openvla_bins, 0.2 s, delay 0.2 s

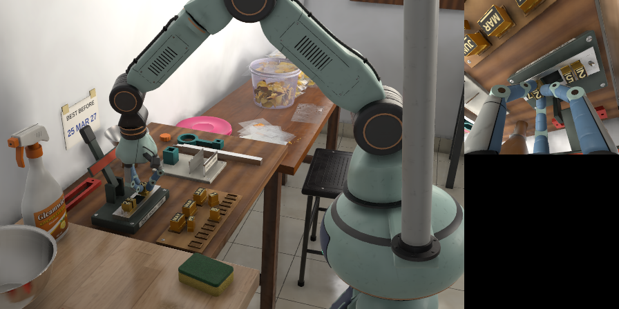R -220 78 1377, 2 84 54, -99 9 -9, 12, tips 0 -18 146, 5 3 141, -16 8 146. Base. Camera 764, 0 -89 -46

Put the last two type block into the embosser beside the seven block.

127 130 130 118 128 128 0 128 128 128 128 128 128 128 128 128 128 128 128
